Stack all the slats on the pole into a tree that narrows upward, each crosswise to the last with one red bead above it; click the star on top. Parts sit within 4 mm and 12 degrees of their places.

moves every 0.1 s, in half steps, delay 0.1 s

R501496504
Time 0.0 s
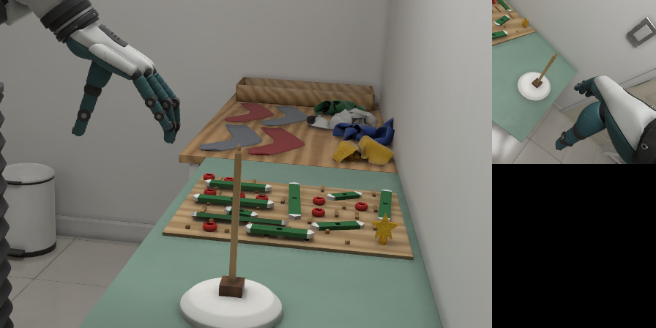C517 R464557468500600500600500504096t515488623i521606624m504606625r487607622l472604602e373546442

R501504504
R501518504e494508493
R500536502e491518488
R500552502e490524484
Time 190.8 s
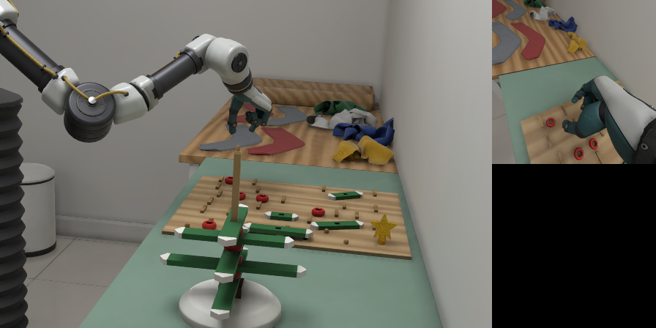C517 R504598648480594529583500556024t515520625i515574626m506544574r490541566l479539560e426578584

R484568518
R488542511
R493518504500498500500
hold
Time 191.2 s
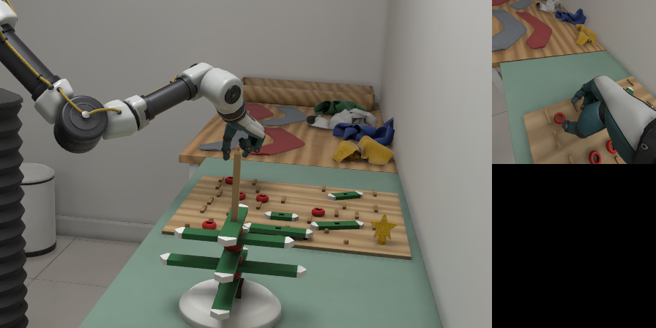C517 R501613651480594528581500558024t515520625i515574626m506544575r490541566l479539560e421584587

hold
hold
R495506503
R492518508
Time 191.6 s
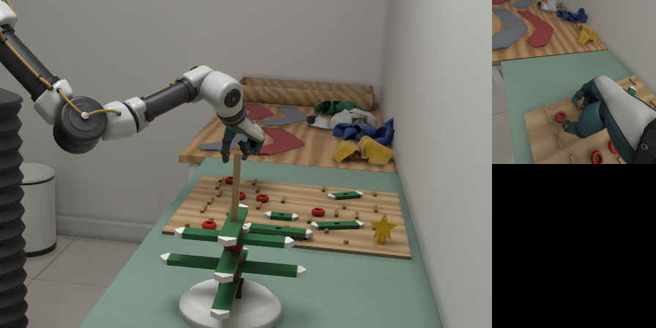C517 R501614651480594528581500559024t515520625i515574626m506544575r490541566l479539560e421584587

R489536513
R487544515500500498500
R490546509
R493538504
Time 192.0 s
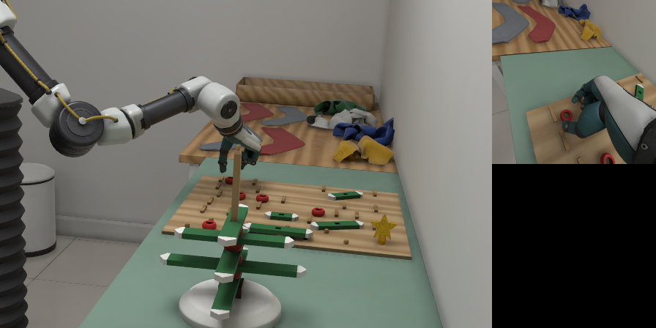C517 R499622654480594528581500559024t515520625i515574626m506544575r490541566l479539560e419587590

R498526500
R498516500
R498506500
R496502499
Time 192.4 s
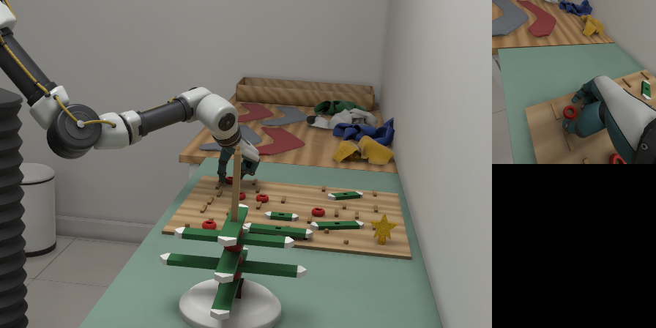C517 R499628654480594528581500559022t516522625i515574626m506544575r490541566l479539560e417589592

Rt499498500
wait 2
Rt499504500i499494500
hold
Rt500504500i500493500
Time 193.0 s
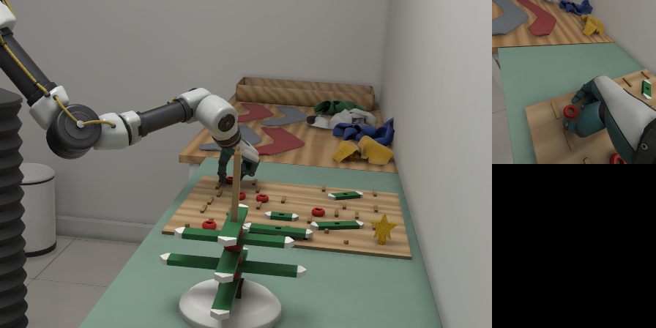C517 R499628654480594528581500559018t515524624i515571626m506544574r490541566l479539560e417589592

Rt500504500i501493500
Rt500501500
Rt501506499i501492498m500500499r500500499l500500499
Rt501513496i501487495m500500497r500500497l500500497
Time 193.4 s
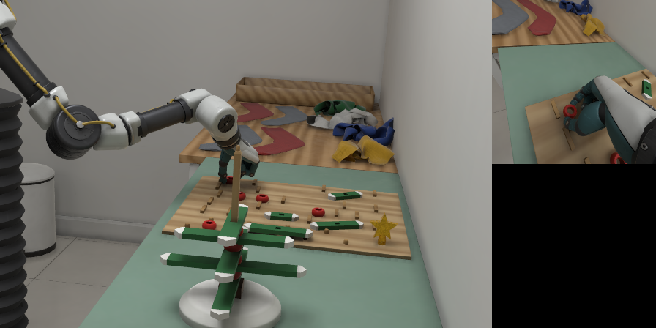C517 R499628654480594528581500559014t515525625i515566626m506544574r490541566l479539560e417589591

Rt502519494i502483494
Ri502484495m500500497r500500497l501500497
Rt501518495i503484495m500500497r500500497l501501498
Ri503483495m500500497l501501498
